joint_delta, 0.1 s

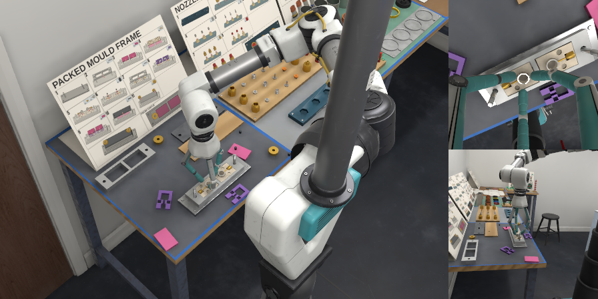R joints 76 45 -104 104 -106 73 29, 413 -161 852, -3 -5 -100, -83 -56 5, 25, tips 0 -19 200, 17 10 200, -17 9 199. Torso joints 469. Base. Camera -283 517 2182, 43 -46 -78, -72 -69 1

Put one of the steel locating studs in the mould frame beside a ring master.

R507515505504510505504493t500505500i495497500m504498500 B500500500
